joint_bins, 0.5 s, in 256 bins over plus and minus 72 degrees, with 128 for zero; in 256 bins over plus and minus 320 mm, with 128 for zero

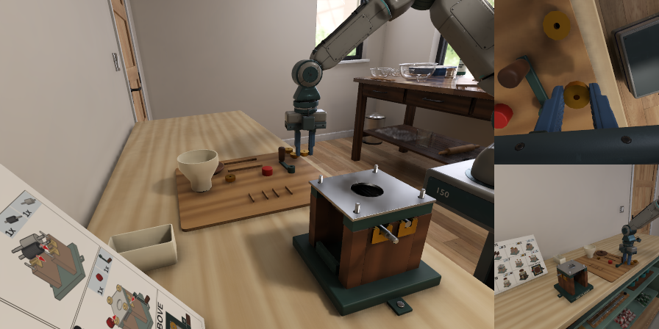R joints 70 35 42 105 -30 51 -88, 448 -306 56, 1 1 -100, -96 28 0, 27. Torso joints 490. Base. Camera 824 374 342, -25 -89 -39, -95 30 -6

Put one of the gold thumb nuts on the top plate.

130 118 153 138 128 135 84 43 128 128 128 128
